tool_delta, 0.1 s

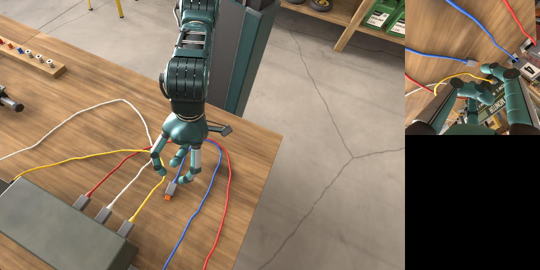R -33 512 223, -20 85 -49, -32 -53 -79, 39, tips 0 29 106, 24 14 152, -23 14 152. Base. Camera 1455, 5 84 53, 100 -6 0

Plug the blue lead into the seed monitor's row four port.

R500498501500500500500t500500500i500500499m500500500 B500500500
